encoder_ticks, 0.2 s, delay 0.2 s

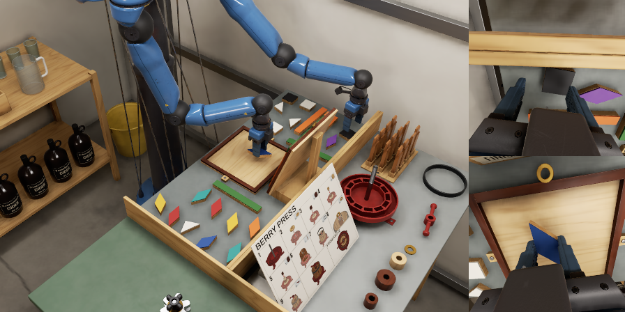R joints -33 12 98 0 -109 31, 434 13 66, 0 -1 -100, 4 -100 1, 36. L joints 18 38 53 0 -91 -27, 624 396 54, 0 0 -100, -15 -99 0, 69. Torso joints 744. Base. Camera 1226 -1112 1349, -46 56 -69, 77 64 0
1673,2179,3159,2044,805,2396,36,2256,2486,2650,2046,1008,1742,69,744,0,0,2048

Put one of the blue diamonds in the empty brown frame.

1668,2191,3137,2048,816,2424,27,2255,2488,2646,2047,1010,1742,69,744,0,0,2048
